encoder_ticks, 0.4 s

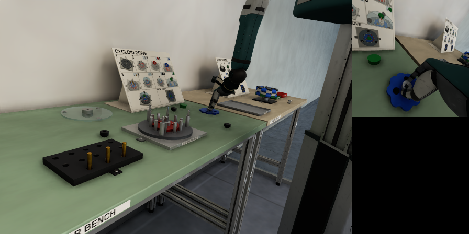R joints 77 92 83 -38 28, 214 -524 25, 31 -8 -95, -16 -99 3, 12, tips 15 27 124, 15 64 125, 6 44 71. Torso joints 980. Base. Camera 559 652 297, -14 -95 -27, -99 11 12
2921,3095,2995,1619,2372,12,15,27,124,15,64,125,6,44,71,980,0,0,2048

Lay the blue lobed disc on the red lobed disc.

2895,3044,3021,1683,2111,0,16,34,122,16,56,123,7,44,66,980,0,0,2048
